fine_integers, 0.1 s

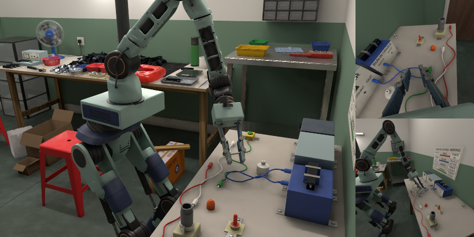R 528 -45 864, 49 -58 -65, -77 -64 -2, 29. Camera 906 -906 1359, -53 77 -36, 83 56 -2
52818,-4507,86441,23346,-11035,10832,2897

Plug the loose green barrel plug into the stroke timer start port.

51288,-4910,85907,22111,-12648,10133,2896
